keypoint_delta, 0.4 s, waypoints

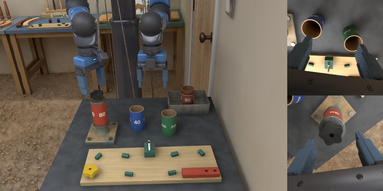R -197 428 855, 0 100 0, -59 0 -81, 72. L 14 445 895, 0 100 0, 99 0 -14, 80. Base. Camera 640, -2 48 88, 100 4 0

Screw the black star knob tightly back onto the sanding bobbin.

R415482503501499500499499501 L500500500 B500500500
